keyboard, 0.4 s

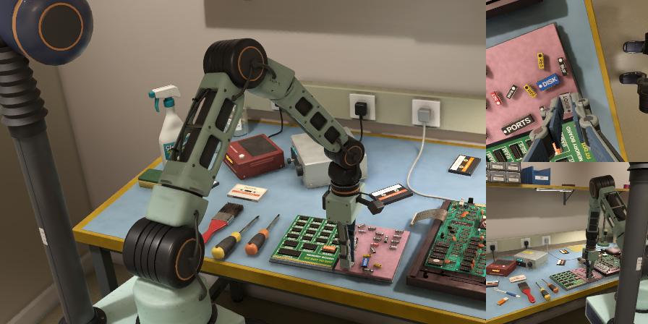R 146 956 1302, -1 100 0, -48 -1 -88, 14. Base. Camera 1815, -5 46 89, 99 10 0

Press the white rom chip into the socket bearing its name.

> a1 r14 w1 x14
